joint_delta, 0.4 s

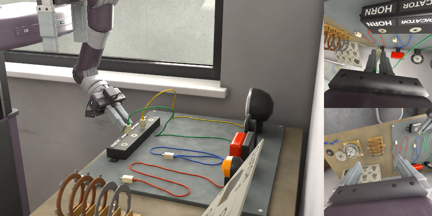R joints 9 8 15 122 0 35 -9, 356 -237 393, 0 0 -100, 0 100 0, 94. L joints -26 60 76 74 0 -88 0, 333 55 98, 76 -37 -53, 44 90 1, 14. Torso joints 937. Base. Camera 801 -902 531, -33 88 -34, 94 34 -1

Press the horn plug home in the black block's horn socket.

L502618529390497360499486 B500500500
